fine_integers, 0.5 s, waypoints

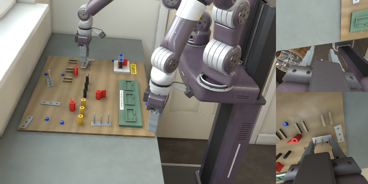R 571 -263 62, -1 0 -100, -11 -99 0, 57. L 291 368 152, 0 0 -100, -34 -94 0, 50. Base. Camera 448 1184 759, -9 -85 -52, -99 5 11
57081,-26312,6173,-31332,1668,98,5684,29125,36783,15169,-30948,5398,-43,5018,0,0,0

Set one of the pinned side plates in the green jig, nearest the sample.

52297,-22163,13427,-31290,1302,83,4684,29071,36798,15183,-30952,5398,-55,5018,-2,-7,0
